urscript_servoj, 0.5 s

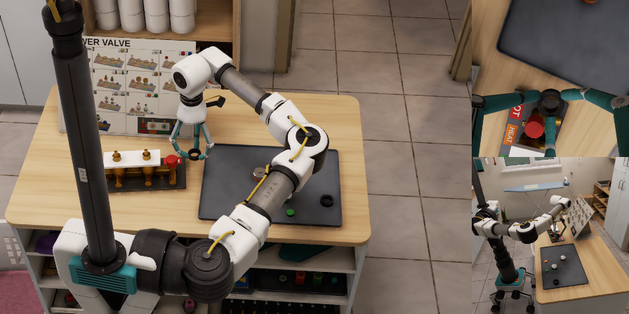R joints 99 27 -86 85 -86 96 56, 558 -35 101, 0 0 -100, -100 -5 0, 31, tips 0 -21 199, 19 11 199, -20 11 199. Torso joints 302. Base. Camera -690 -415 1495, 66 14 -74, 21 -98 1
servoj([1.7339, 0.4746, -1.5091, 1.4859, -1.5055, 1.6832, 0.9710])
rq_move(210)
set_thumb([0.000, -0.021, 0.199])
set_index([0.019, 0.011, 0.199])
set_middle([-0.020, 0.011, 0.199])
set_torso([0.302])
set_base([0.000, 0.000, 0.0000])

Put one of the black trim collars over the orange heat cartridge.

servoj([1.8012, 0.2127, -1.4946, 1.3589, -1.4462, 1.7107, 1.1149])
rq_move(231)
set_thumb([0.000, -0.011, 0.196])
set_index([0.006, 0.004, 0.194])
set_middle([-0.006, 0.003, 0.194])
set_torso([0.301])
set_base([0.000, 0.000, 0.0001])
